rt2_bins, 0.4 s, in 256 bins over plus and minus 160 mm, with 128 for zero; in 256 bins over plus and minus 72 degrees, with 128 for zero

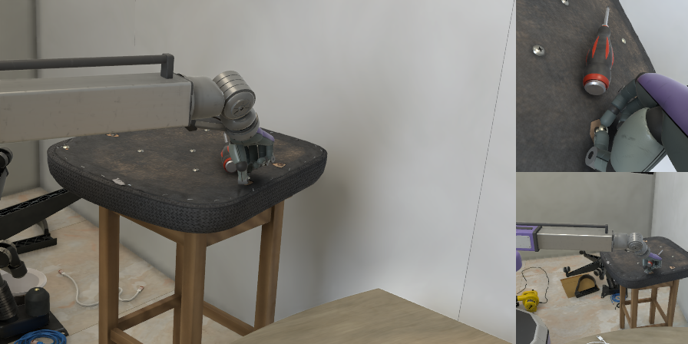R 558 731 201, 16 1 -99, -9 100 0, 0, tips 17 36 103, 19 58 103, 6 36 85, -8 31 77, -18 32 69. Camera 964 -713 783, -24 90 -35, 96 28 7

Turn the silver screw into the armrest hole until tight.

0 126 126 127 127 142 55 255 127 126 130 127 131 129 128 126 125 128 127 126 129 127 125
